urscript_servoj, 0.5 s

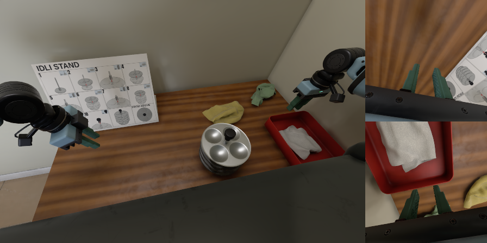R joints 94 76 -80 82 91 -81 3, 463 -552 118, 2 8 -100, -4 100 8, 31. L joints 107 59 -94 117 91 -70 -24, 441 226 144, 5 -26 -97, 99 16 1, 29. Torso joints 455. Base. Camera 156 -14 561, 58 -12 -80, -20 -98 0
servoj([1.6324, 1.3304, -1.3976, 1.4291, 1.5951, -1.4145, 0.0485]) # right
rq_move(183) # right
servoj([1.8694, 1.0317, -1.6467, 2.0371, 1.5851, -1.2250, -0.4223]) # left
rq_move(188) # left
set_torso([0.455])
set_base([0.000, 0.000, 0.0000])

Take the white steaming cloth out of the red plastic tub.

servoj([1.5390, 1.4096, -1.4257, 1.4196, 1.5846, -1.3113, -0.0686]) # right
set_base([0.000, 0.000, -0.0001])
